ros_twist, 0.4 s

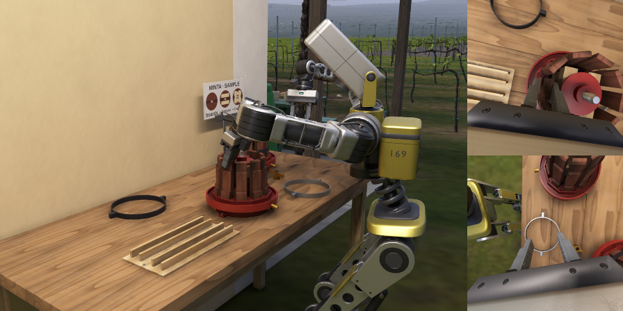R 299 -195 272, 1 32 -95, 100 0 1, 48. L 461 125 182, 40 -11 -91, -27 -96 0, 23. Base. Camera -100 1476 598, 36 -90 -26, -93 -37 -1

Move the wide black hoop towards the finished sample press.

right_twist: {linear: {x: 0.000, y: 0.000, z: 0.000}, angular: {x: 0.00, y: 0.00, z: 0.00}}
right_gripper: {position: 0.048}
left_twist: {linear: {x: -0.001, y: 0.002, z: 0.057}, angular: {x: 0.00, y: 0.00, z: 0.02}}
left_gripper: {position: 0.023}
cmd_vel: {linear: {x: 0.000, y: 0.000}, angular: {z: 0.000}}
